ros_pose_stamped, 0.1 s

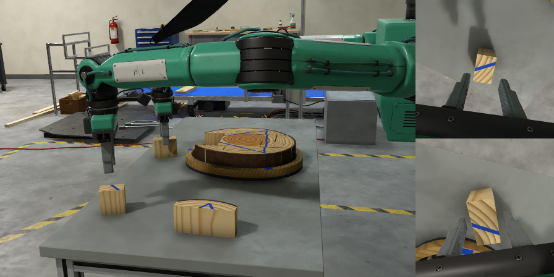R 775 29 51, 0 0 -100, 46 -89 0, 56. L 742 447 109, -1 0 -100, -40 92 0, 44. Camera 243 1321 441, 28 -92 -27, -96 -28 -3
right_pose: {position: {x: 0.7751, y: 0.0287, z: 0.0510}, orientation: {x: -0.971, y: -0.238, z: 0.000, w: 0.000}}
right_gripper: {position: 0.0564}
left_pose: {position: {x: 0.7417, y: 0.4466, z: 0.1093}, orientation: {x: 0.202, y: -0.979, z: 0.001, w: 0.004}}
left_gripper: {position: 0.0437}

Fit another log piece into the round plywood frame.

right_pose: {position: {x: 0.7749, y: 0.0288, z: 0.0510}, orientation: {x: -0.971, y: -0.239, z: 0.000, w: 0.000}}
right_gripper: {position: 0.0165}
left_pose: {position: {x: 0.7417, y: 0.4465, z: 0.1093}, orientation: {x: 0.202, y: -0.979, z: 0.001, w: 0.004}}
